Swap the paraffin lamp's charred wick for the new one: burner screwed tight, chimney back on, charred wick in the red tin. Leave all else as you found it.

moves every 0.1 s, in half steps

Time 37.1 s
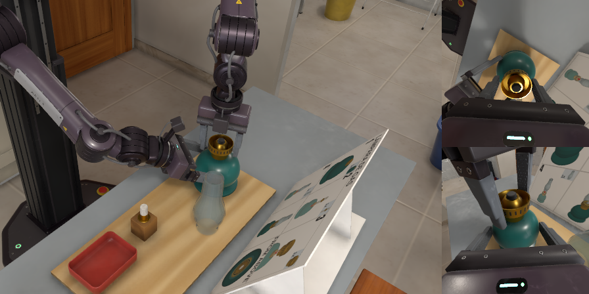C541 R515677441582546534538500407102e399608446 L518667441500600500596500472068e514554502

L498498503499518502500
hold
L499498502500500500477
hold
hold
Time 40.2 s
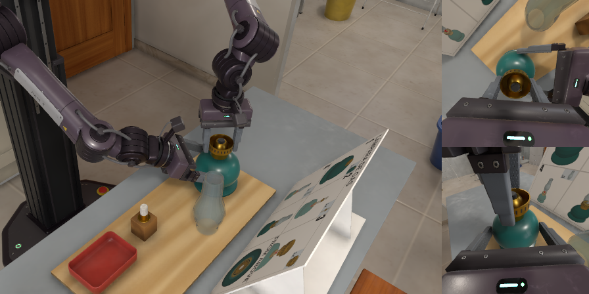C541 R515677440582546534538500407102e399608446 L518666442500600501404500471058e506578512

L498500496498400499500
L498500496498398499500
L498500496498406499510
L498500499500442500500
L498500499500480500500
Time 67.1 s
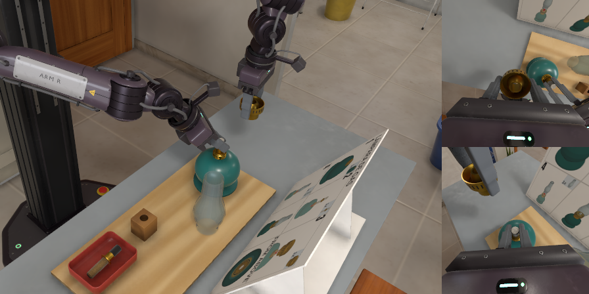C541 R520663443566571526537500407015e398605426 L534651463500600500458500409058e521560532

hold
hold
hold
hold
hold
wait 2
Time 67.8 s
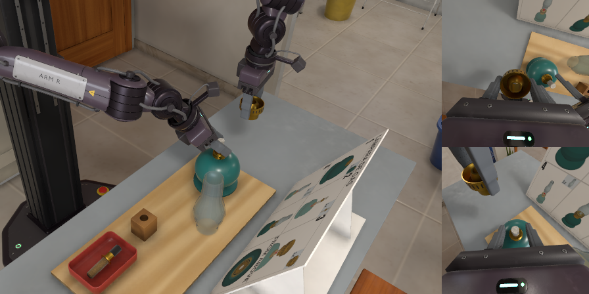C541 R520663442565571526537500407044e397605426 L534651463500600500457500409058e521560532

R484502492504500489540 L486498485
R468506488508500479540 L471498466
R456510483510500476540 L453498446e496492444
R457510482510500471540 L442498433e492492428
R461518484512500472540 L444498429e483504427
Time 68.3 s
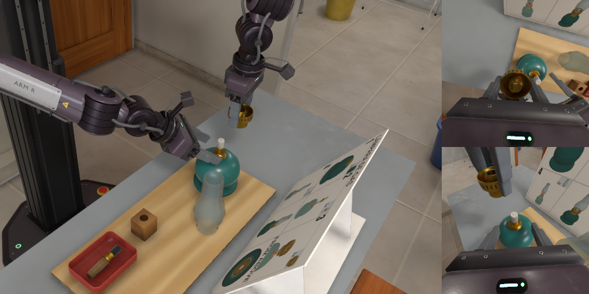C541 R513665439577556531537499407076e386607426 L526651452500600500458500409058e519560522

R470524487509500477534 L449502437500498500500e479508434
R492532498504500486500 L465510458
R510540506 L480518479
R521534512 L491522495
R521524512500500500500 L497522501
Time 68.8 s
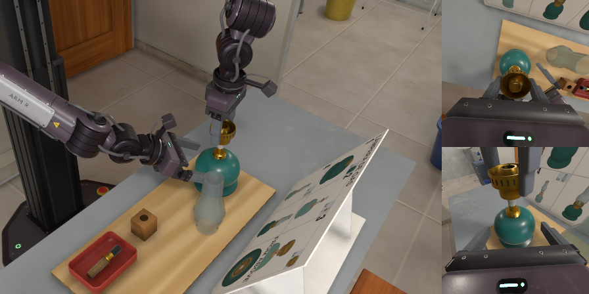C541 R512675438583545533538499407110e388607427 L517655441500600500458500409058e515562511

R517514510
R514508508 L496502502
R509500505
hold
hold
R497498501500500500460
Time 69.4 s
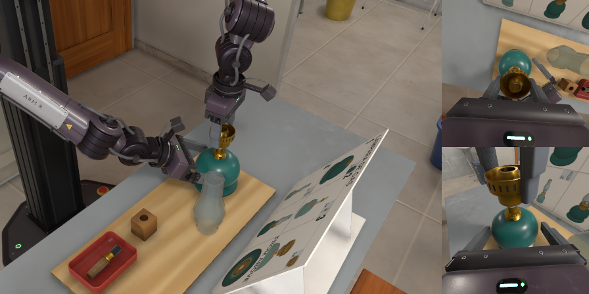C541 R515677440583545533537499407110e393606428 L517657441500600500458500409058e515563511

R497498501500500500460
R497498501500500500460
R497498501500500500460
R499498497500500500490
R501500498500500500490
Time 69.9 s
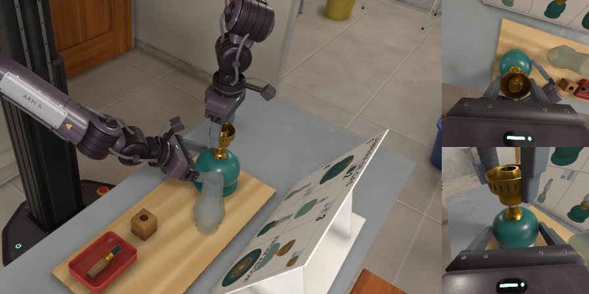C541 R515677440582545534538500408102e393606428 L517657442500600500458500409058e515563511

R501500498500502500490
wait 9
L501498503
hold
hold
hold
L499502502
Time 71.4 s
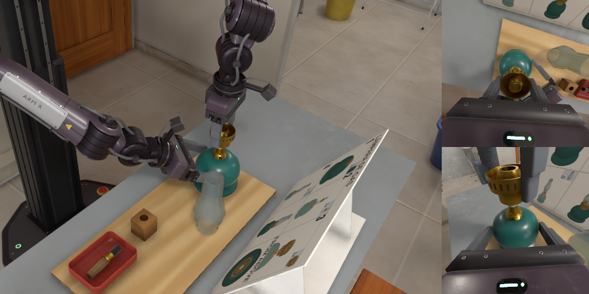C541 R515677440582545534538500408101e394606428 L518657442500600500458500409058e515563511

L499506502
L498508503
L500508504
L501508503
L499508502
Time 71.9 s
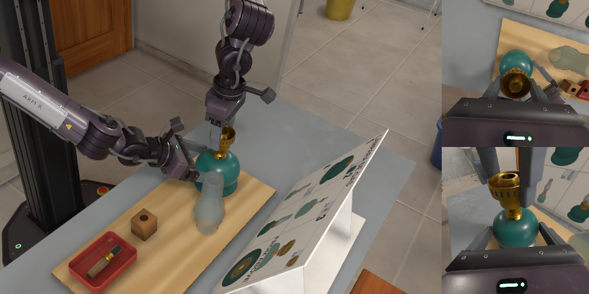C541 R515677440582545534538500408101e394606428 L518660442500600500458500409058e514564511

L497508501
L497508501
L497508501
L499508502
L499508502
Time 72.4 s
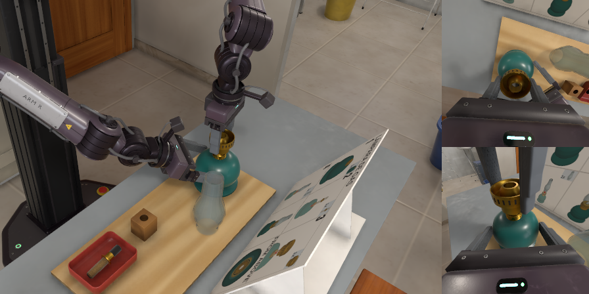C541 R515677440582545534538500408101e394606428 L518662442500600500458500409058e514565510

L497508501
L497508501
L500508500
L500508500
L499508502
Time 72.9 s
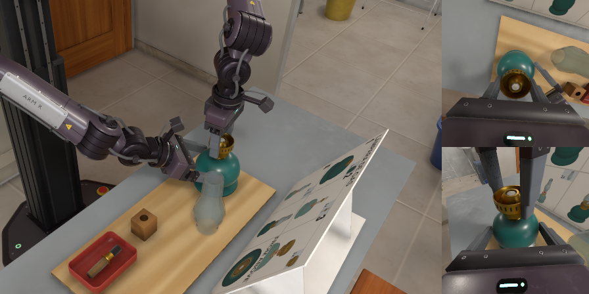C541 R515677440582545534538500408101e394606428 L518665442500600500458500409058e513567509

L499506502
hold
hold
L499502502500546500500
L499502502500590500500
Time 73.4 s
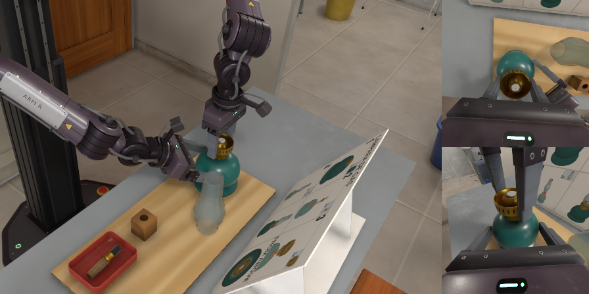C541 R515677440582545534538500408101e394606428 L518666442500600500438500422058e513566509

L499502502500604500500e505474484
L499502502500606500500
L497502501500606500500
L497502501500606500500
L497502501500604500500e501472479
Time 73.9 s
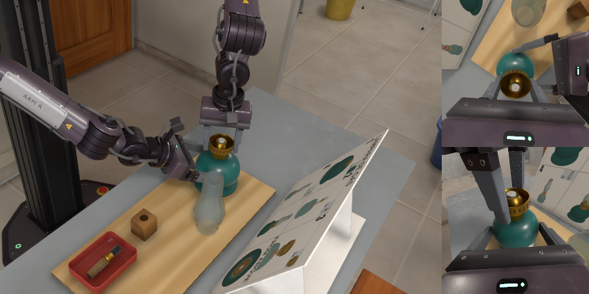C541 R515677440582545534538500408101e394606428 L518666442500600500401500511058e514559506

L496502500500604500500
L495502501500606500500
L495502501500606500500
L495502501500606500500e495472476
L495502501500604500500
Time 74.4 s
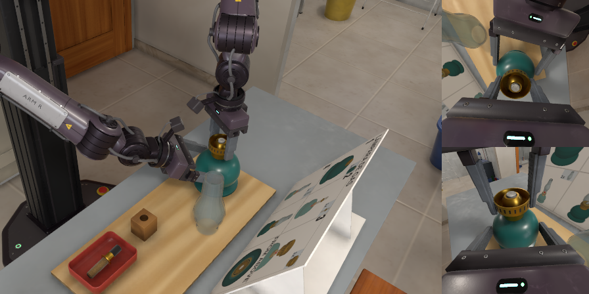C541 R515677440582545534538500408101e394606428 L518666442500600500457500590058e514551501

L493502503500604500500
L493502503500606500500e496492488
L493502503500606500500e497504493
L493502503500606500500e497502498
L492502505500606500500e498504496
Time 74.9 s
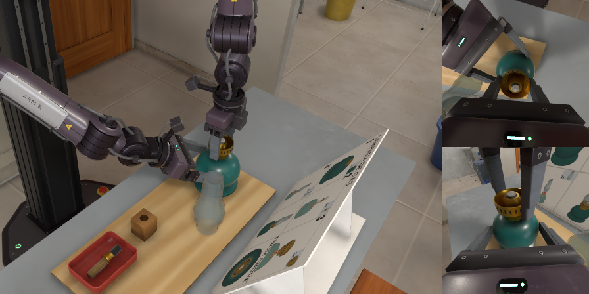C541 R515677440582545534538500408101e393606428 L518666441500600500554500584058e514548499

L494502506500604500500e498504496
L494502506500604500500e498506499
L494502506500604500500e498504496
L494500506500606500500e499506495
L496500507500606500500e499506497
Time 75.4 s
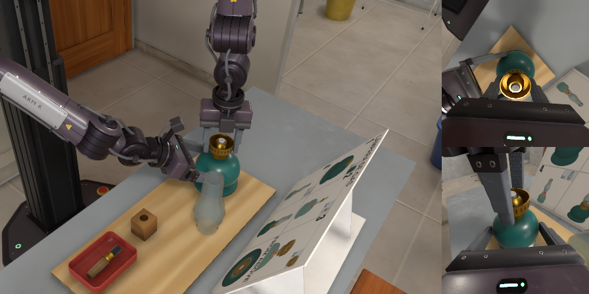C541 R515677440582545534538500408101e393606428 L518666441500600500600500508058e514548499

L496500507500604500500e499504495
L496500507500604500500e499506495
L496500507500604500500e499508495
L499502506500598500510e496502491
L499502506500560500500
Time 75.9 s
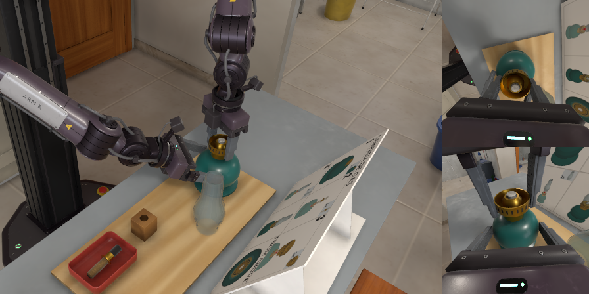C541 R515677440582545534538500408101e393606428 L518666441500600500561500421058e514547498

L499502506500520500500
hold
L499498502500492500500
L498498499500456500500
L500498500500416500500
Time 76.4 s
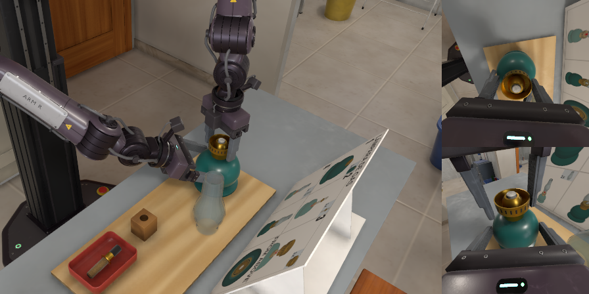C541 R515677440582545534538500408101e393606428 L518667442500600500566500425068e514548499

L499498502500400500500
L499498502500400500500
L499498502500398500500
L497498501500398500500
L499500502501400498500
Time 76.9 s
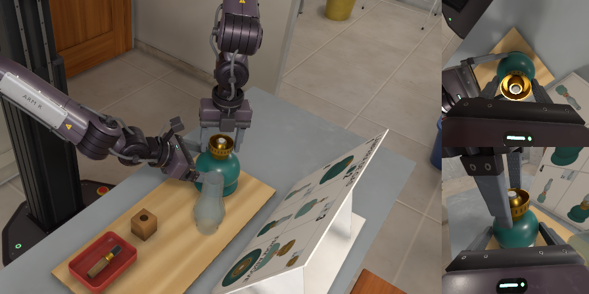C541 R515677440582545534538500408101e393606428 L518666442500600500597500523068e515556504

L500500500501400498500
L499498502500398500500
L499498502500398500500
L499498502500400500500
L497498501500400500500
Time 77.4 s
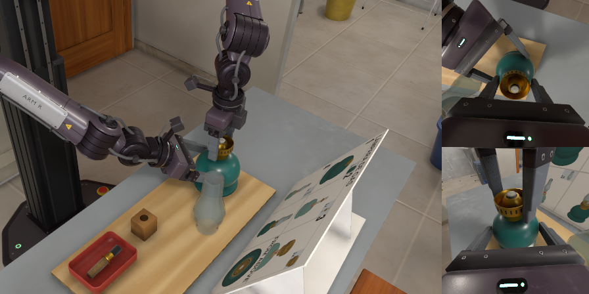C541 R515677440582545534538500408101e393606428 L518666442500600500535500594068e513563508

L497500501500400500500
L499500502500400500500
L500498500500398500500
L499498502501398498500
L499498502501398498500
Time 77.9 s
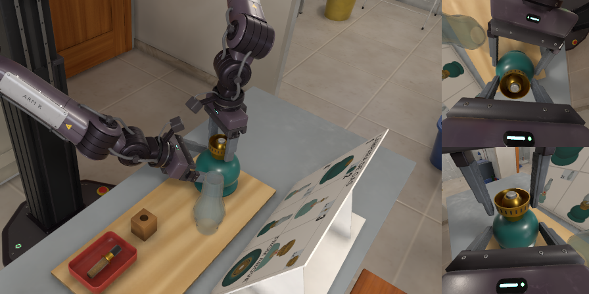C541 R515677440582545534538500408101e393606428 L518666442500600500442500581068e511570511

L497498501500398500500
L498500499500400500500e489514498
L499500502500400500500
L499498502500398500500
L499498502500398500500
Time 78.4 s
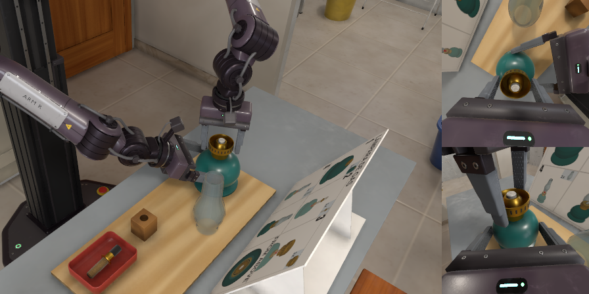C541 R515677440582545534538500408101e394606428 L518666442500600500400500496068e508576512

L498498499500400500500
L497498501500400500500
L497498501500400500500
L499500502500400500500
L499500502500398500500
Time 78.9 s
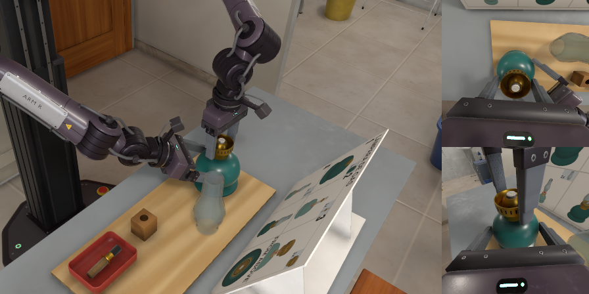C541 R515677440582545534538500408101e394606428 L518666442500600500448500415068e504581513

L499498502500406500500
L498498499500442500500
hold
hold
L501498503500500500477
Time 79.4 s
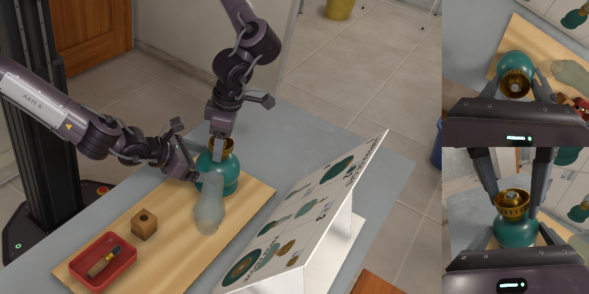C541 R515677440582545534538500408101e394606428 L518666442499600500481500402068e502584513

hold
L499498502
hold
hold
hold
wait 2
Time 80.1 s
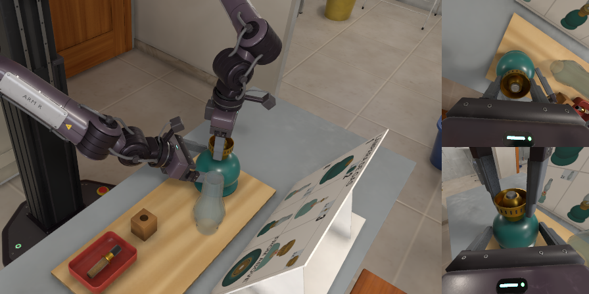C541 R515677440582545534538500408101e394606428 L518666442499600500481500402058e502584513

L499498502500546500500e512484496
L499500502500590500500
L499500502498602499500
L499500502498602499500
L499500502500602500500
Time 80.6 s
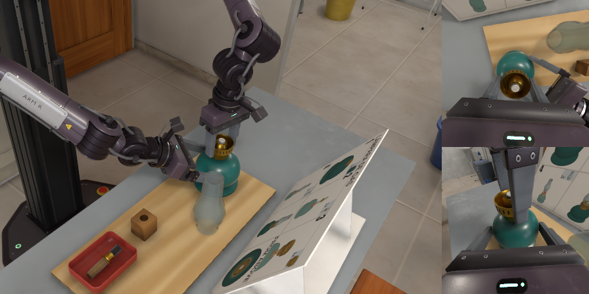C541 R515677440582545534538500408101e394606428 L518666442500600500420500440058e506579512

L499500502500604500500
L499498502500604500500
L499498502500602500500
L499498502500602500500
L499498502500604500500
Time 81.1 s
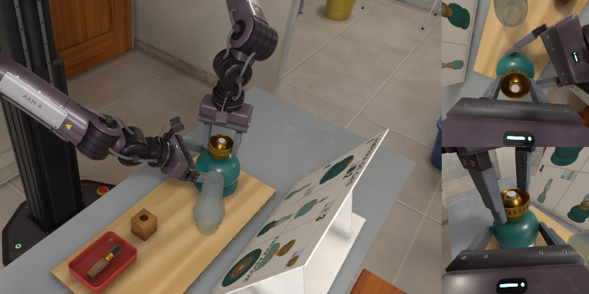C541 R515677440582545534538500408101e394606428 L518666442500600500403500526058e509574511

L499498502500604500500
L499498502500602500500e512472488
L499498502500602500500
L499498502500604500500
L499498502500604500500
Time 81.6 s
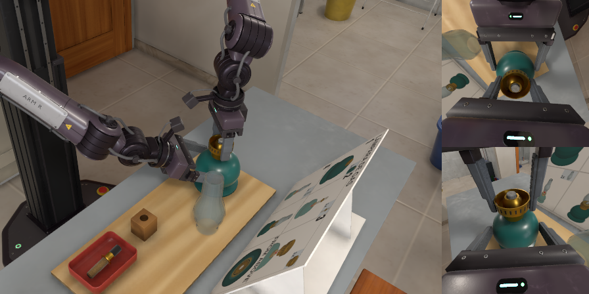C541 R515677440582545534538500408101e394606428 L518666442500600500480500598058e512567509

L499498502500604500500
L499498502500602500500
L499498502500602500500
L499498502500604500500
L499498502500604500500
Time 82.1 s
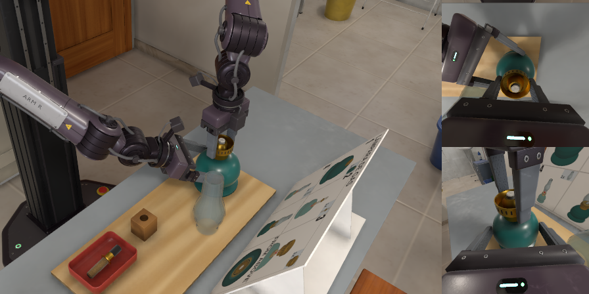C541 R515677440582545534538500408101e394606428 L518666442500600500572500570058e514561507

L499498502500604500500
L499498502500604500500
L499498502500602500500e499470474
L499498502500602500500
L499498502500604500500
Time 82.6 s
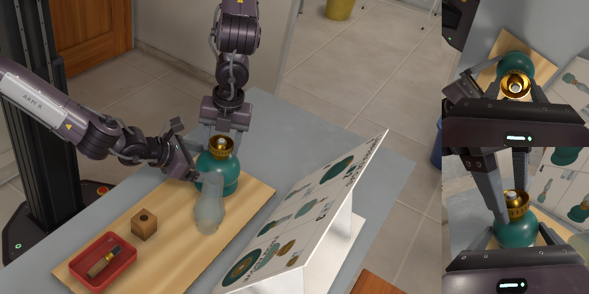C541 R515677440582545534538500408101e394606428 L518666442500600500599500487058e515553502

L499498502500596500510
L498498503500558500500
L498498503500518500500
hold
L499498502
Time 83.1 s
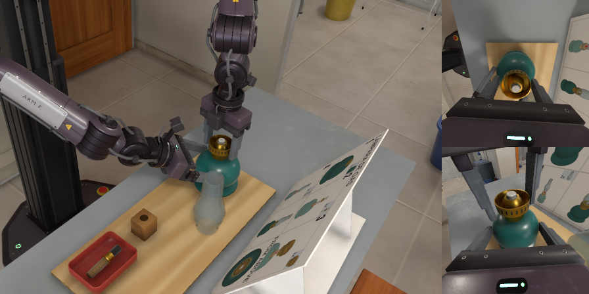C541 R515677440582545534538500408101e393606428 L518666442500600500577500436068e514549500

hold
L498500499500492500500
L498500499500456500500
L499498502500418500500
L501498503500402500500
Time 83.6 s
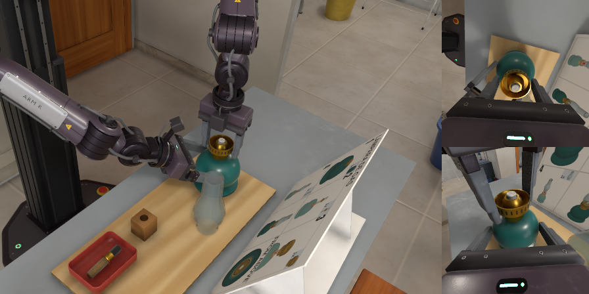C541 R515677440582545534538500408101e393606428 L518666442500600500594500465068e515552502

L499500502500400500500
L499500502501398498500
L499498502501398498500
L497498501500398500500
L499500502500400500500
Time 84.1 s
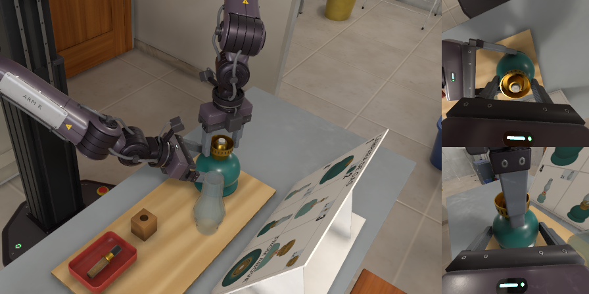C541 R515677440582545534538500408101e393606428 L518666442500600500581500559068e514560506

L499500502500400500500
L499498502500398500500
L496498502500398500500
L497500501500400500500
L499500502500400500500
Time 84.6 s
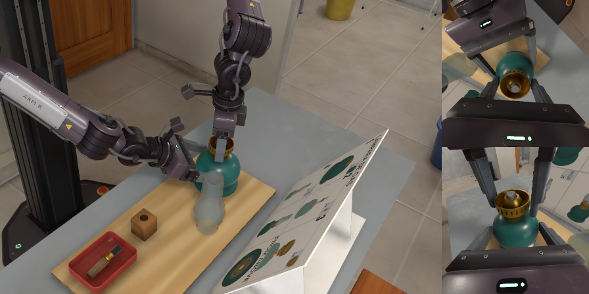C541 R515677440582545534538500408101e393606428 L518666442500600500496500600068e512567509

L499498502500398500500
L499500502500398500500
L499500502500400500500e490514497
L497498501500400500500
L498498499500398500500
